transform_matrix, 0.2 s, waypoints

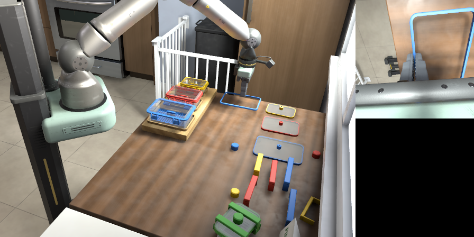R 649 -96 42, 0 0 -100, -69 -73 1, 3. Base. Camera -36 -1087 686, 31 78 -55, 93 -37 1
matrix: 0.727 -0.687 -0.003 0.649 -0.687 -0.727 -0.004 -0.096 0.000 0.005 -1.000 0.042; gripper: 0.003
base: 0.000 0.000 0.000

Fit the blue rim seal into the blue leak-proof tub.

matrix: 0.727 -0.687 0.005 0.569 -0.687 -0.727 0.003 -0.102 0.001 -0.005 -1.000 0.113; gripper: 0.000
base: 0.000 0.000 -0.001
